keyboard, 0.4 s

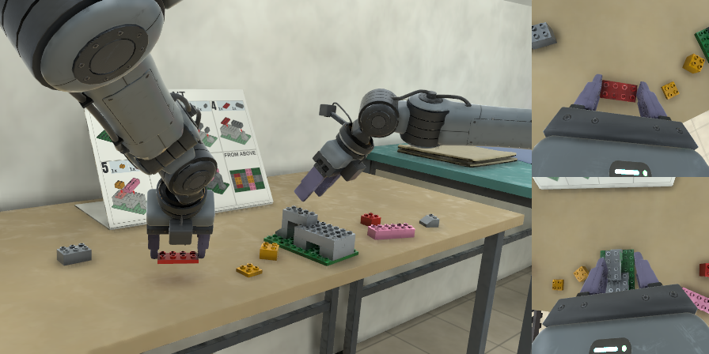R 104 260 1038, -48 79 37, 61 0 79, 48. L -120 315 826, -11 80 59, 98 0 18, 63. Base. Camera 367, 1 23 97, 100 -6 0

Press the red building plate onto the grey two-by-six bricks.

R> d50 f2 w18 q16 L> d72 r17 w41 q10 x10
